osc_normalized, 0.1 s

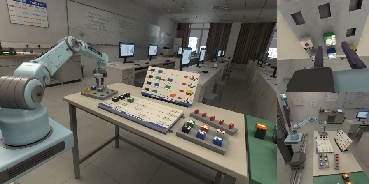R 687 264 84, -1 0 -100, -99 -17 1, 46. Base. Camera -128 -613 415, 80 51 -31, 56 -83 7

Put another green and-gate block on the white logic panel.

[0.000, 0.000, 0.000, 0.000, 0.000, 0.000, -0.27, 0.000, 0.000, 0.000]
